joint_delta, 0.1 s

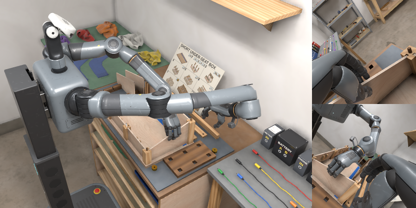R joints 87 70 -92 33 161 -115 -107, 545 -447 301, -5 31 -95, -17 93 31, 46, tips 17 16 123, 26 78 125, 6 78 125, -13 40 66. L joints 102 5 -110 63 -22 31 121, 432 -298 140, -3 -5 -100, 13 99 -5, 14, tips 17 -30 123, 25 -62 125, 6 -60 124, -14 -58 121. Torso joints 709. Base. Camera -204 -1165 1196, 42 66 -62, 84 -54 1

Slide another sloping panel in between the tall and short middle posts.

R500501500501500501500499t500500500i500500500m500499500r500500500 L532523511522504516515511t500505500i501494500m500493500r499493500 B500500500
